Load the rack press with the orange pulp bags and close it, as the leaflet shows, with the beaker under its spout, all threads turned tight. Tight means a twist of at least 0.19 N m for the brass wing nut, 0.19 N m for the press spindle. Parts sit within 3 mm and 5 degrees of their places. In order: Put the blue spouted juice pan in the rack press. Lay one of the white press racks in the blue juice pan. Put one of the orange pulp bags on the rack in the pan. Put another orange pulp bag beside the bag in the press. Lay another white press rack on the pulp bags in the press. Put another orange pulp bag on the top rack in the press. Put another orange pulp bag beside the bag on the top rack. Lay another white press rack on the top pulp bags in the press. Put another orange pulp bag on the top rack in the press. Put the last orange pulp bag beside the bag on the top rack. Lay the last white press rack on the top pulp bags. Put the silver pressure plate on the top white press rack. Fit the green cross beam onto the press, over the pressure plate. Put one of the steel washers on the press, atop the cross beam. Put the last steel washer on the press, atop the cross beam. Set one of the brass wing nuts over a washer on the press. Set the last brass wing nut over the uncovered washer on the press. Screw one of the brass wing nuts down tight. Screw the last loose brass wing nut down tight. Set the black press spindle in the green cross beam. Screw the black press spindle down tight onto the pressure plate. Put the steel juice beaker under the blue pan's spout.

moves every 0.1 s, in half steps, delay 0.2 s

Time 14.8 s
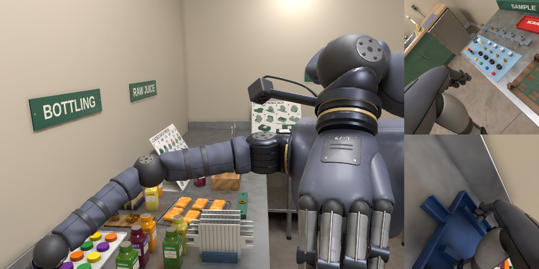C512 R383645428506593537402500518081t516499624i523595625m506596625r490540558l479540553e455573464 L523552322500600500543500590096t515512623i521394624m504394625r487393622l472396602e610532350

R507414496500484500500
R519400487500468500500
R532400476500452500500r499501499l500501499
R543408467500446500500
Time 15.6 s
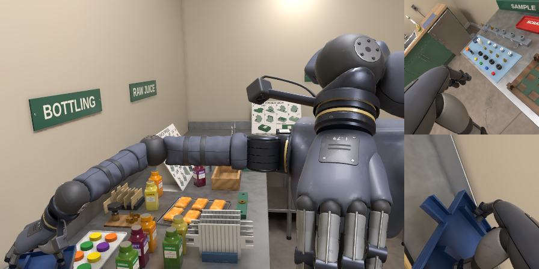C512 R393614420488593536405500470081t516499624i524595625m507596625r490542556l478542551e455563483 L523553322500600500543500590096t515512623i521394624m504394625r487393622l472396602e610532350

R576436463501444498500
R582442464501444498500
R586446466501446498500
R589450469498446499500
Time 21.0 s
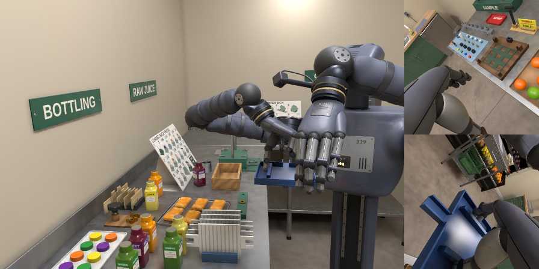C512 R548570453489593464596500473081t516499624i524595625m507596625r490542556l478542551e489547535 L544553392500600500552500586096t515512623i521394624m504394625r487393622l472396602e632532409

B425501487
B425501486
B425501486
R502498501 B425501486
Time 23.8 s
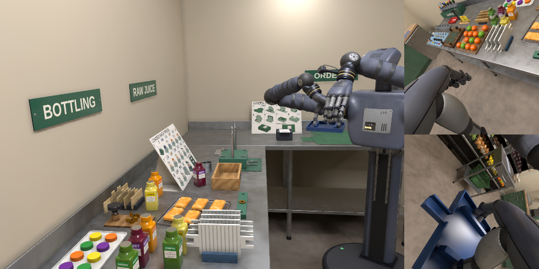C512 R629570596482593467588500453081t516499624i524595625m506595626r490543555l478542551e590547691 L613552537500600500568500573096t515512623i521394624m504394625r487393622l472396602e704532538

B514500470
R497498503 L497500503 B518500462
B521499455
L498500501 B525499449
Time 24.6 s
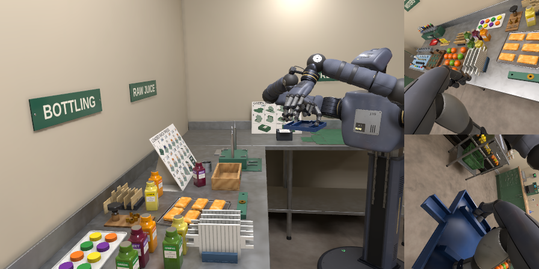C512 R606570609475593472574500433081t516499624i524595625m506595626r490543556l478542551e592547711 L575552556500600500584500554096t515512623i521394624m504394625r487393622l472396602e664532535

B537497424
B539497419
B540497418
B541497417
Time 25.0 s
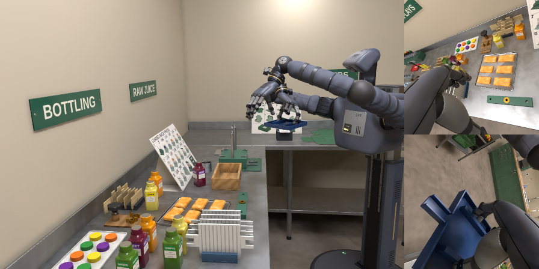C512 R590570624470593478560500420081t516499624i524595625m506595626r490543555l478542551e595547724 L549553578500600500593500536096t515512623i521394624m504394625r487393622l472396602e637532539

B541496416
Rt500540496 B541496416
B541497419
B540497421
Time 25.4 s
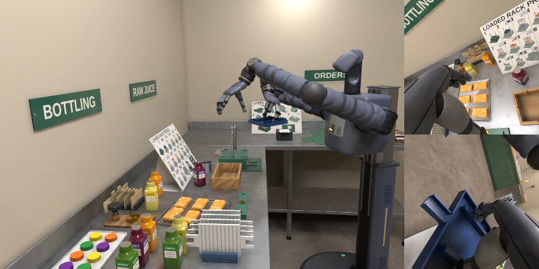C512 R574570646465593486538500407081t516499624i524595625m506595626r490543555l478542551e605547742 L524553612500600500599500512096t515512623i521394624m504394625r487393622l472396602e599532552

B539497422
B537497424
R504496501 B535497430
B532497435
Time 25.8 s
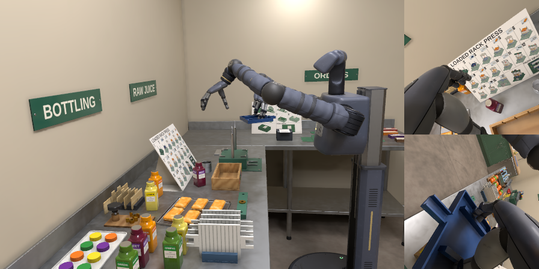C512 R565570671463593495515500401081t516499624i524595625m506596626r490543555l478542551e618547757 L508553650500600500599500488096t515512623i521394624m504394625r487393622l472396602e566532574

B530498441
B527498448
B524498453
L501498496 B520498459
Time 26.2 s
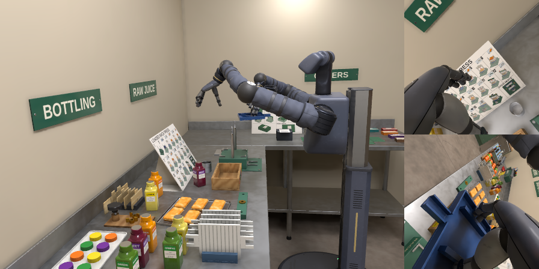C512 R562570692462593502495500400081t516499624i524595625m506596626r490543555l478542551e631547766 L502553683500600500595500469096t515512623i521394624m504394625r487393622l472396602e544532598

B516498467
R503496497 B512499475
R502496494 L502498494 B509499482
R500496494 B505499489
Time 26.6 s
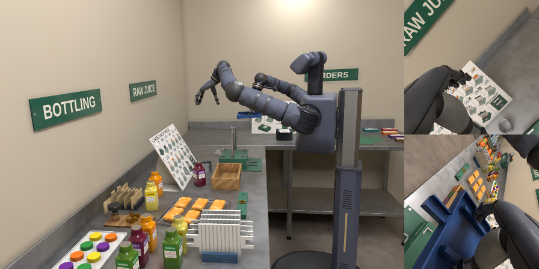C512 R562570706463593506483500401081t516499624i524595625m506596626r490543555l478542551e641547771 L501553704500600500591500458096t515512623i521394624m504394625r487393622l472396602e531532617

hold
hold
L503498497
hold
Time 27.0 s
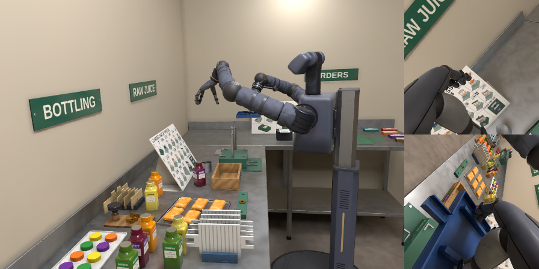C512 R562570707463593507481500402081t516499624i524595625m506596626r490543555l478542551e642547772 L501553706500600500590500456096t515512623i521394624m504394625r487393622l472396602e529532619

hold
hold
hold
hold
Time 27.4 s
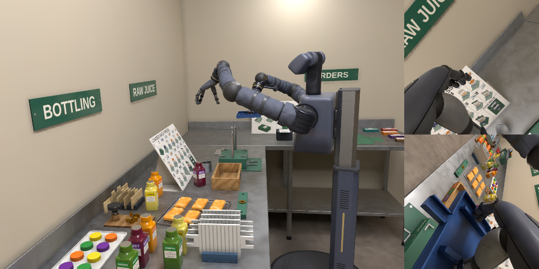C512 R562570707463593507481500402081t516499624i524595625m506596626r490543555l478542551e642547772 L501553706500600500590500456096t515512623i521394624m504394625r487393622l472396602e529532619

R514538494 B500500500
R526580491
R526598491499498502500
R519598491e527536506
R510600495e518530503
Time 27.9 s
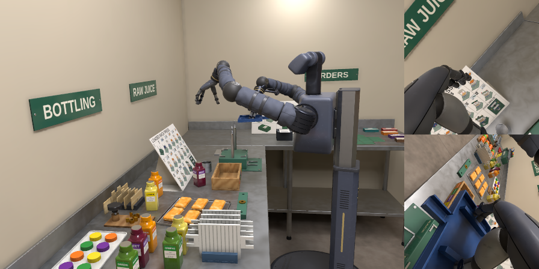C512 R565581706463593507481500402081t515499624i524595625m506596626r490543555l478542551e647553773 L501553706500600500590500456096t515512623i521394624m504394625r487393622l472396602e529532619

R499598502e510532503
R484596505e496532505
R474586509499500502500e485530502
R481554507e489514501
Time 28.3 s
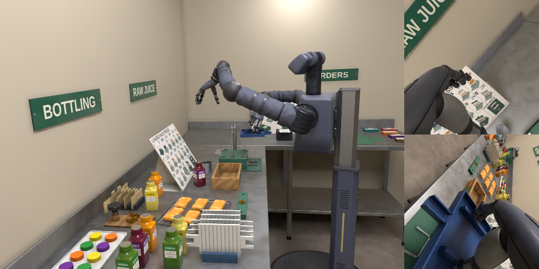C512 R567600705462592507482500402081t515499624i524595625m506596626r490543555l478542551e649558774 L501553706500600500590500456096t515512623i521394624m504394625r487393622l472396602e529532619

Re498508501
hold
hold
R478510504
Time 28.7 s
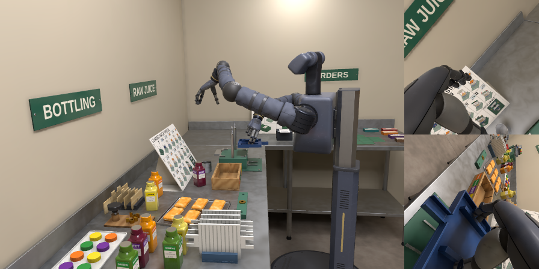C512 R563613707462592507482499402081t515499624i524595625m506596626r490543555l478542551e647563774 L501553706500600500590500456096t515512623i521394624m504394625r487393622l472396602e529532619

R451524510t502540497
R438530512499498502500
R440528513e454512494
R444526512499500502500e454508492
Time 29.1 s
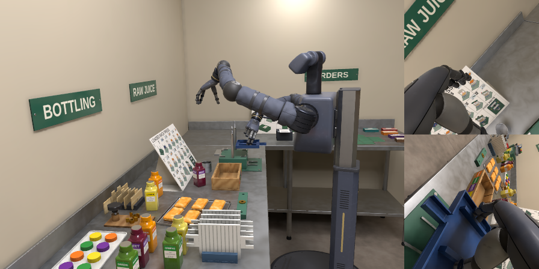C512 R556617708462592507482499402082t515499624i524595625m506596626r490543555l478542551e640565773 L501553706500600500590500456096t515512623i521394624m504394625r487393622l472396602e529532619

R448524511e457512491
R453520511499500502500e461512490
R458516508e469510493
R476508503e482502497
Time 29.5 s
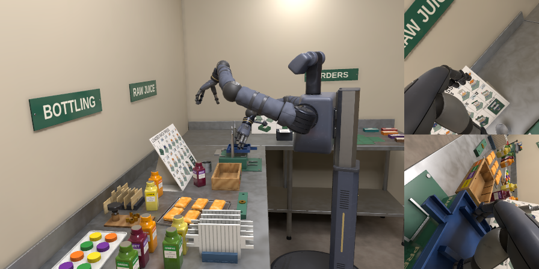C512 R545622711461592506483499402082t516498624i524595625m506595626r490543555l478542551e633567772 L501552706500600500590500456096t515512623i521394624m504394625r487393622l472396602e529532619

R494500500
hold
hold
hold
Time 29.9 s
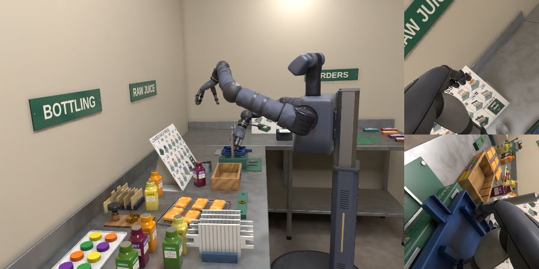C512 R539625712460592506483498402082t516498624i524595625m506595626r490543555l478542551e628568771 L501553706500600500590500456096t515512623i521394624m504394625r487393622l472396602e529533619

hold
R500502500
R499506502501500502500
R499508502
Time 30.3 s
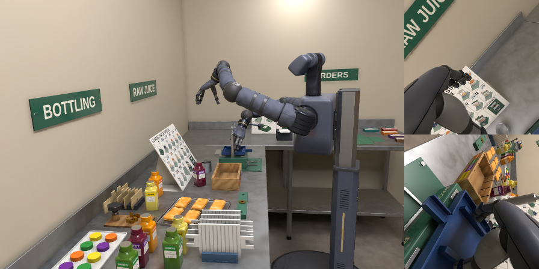C512 R539625712460592506483498402082t516498624i524595625m506595626r490543555l478542551e628568771 L501553706500600500590500456096t515512623i521394624m504394625r487393622l472396602e529533619

R500506500
R501506498
R501506498
hold
